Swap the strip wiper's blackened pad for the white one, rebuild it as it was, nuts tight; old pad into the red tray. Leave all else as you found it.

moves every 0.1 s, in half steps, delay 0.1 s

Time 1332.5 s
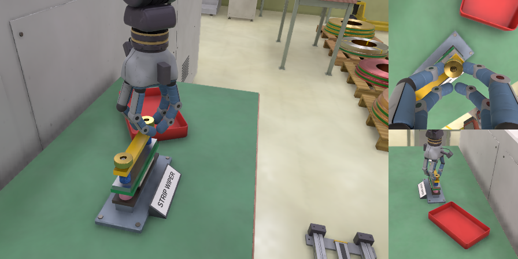C533 R487576373500600500565500576025t519480647i518521647m482510643r482491643e540455322

R508500515502382500500
R502498518502380500500t500506498m500502500r500499500
R498498518502380500500t499509497i501487496m500496499r500504499
R496500517500382500500t499512496i501484495m500492497r500508497
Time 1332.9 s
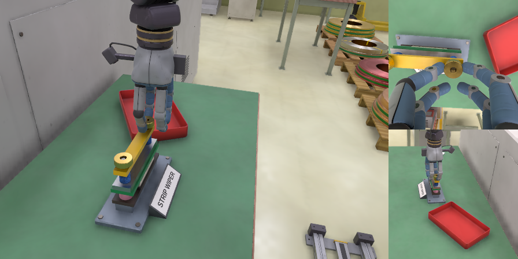C533 R488576376500600500487500599025t519480647i518521646m482514644r482487644e540455323

R492500515500382500500i501483494m500492497r500508497
R492500515500382500500i501484495r500505498
R487500512502380500500t499510496i501486495m500500501r500500501
R483500508502380502500t499509497i501488496m500502501r500498501
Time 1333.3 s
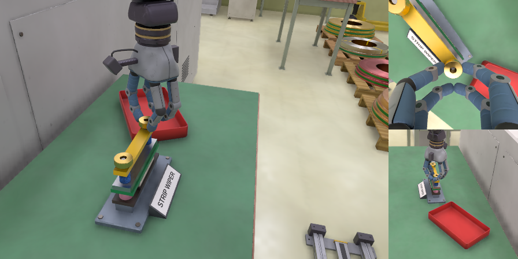C533 R486576379500600500419500559024t519481647i518521646m482508642r482494642e538457325

R483500506502380502500t499508497i501490496m500504501r500497501
R482500504500382500500t499507497i501492497m500504501r500496501
R482498500502382500500t499506498i501493498m500504501r500496501
R482498498502380500500t499508497i501491497m500501500r500499500
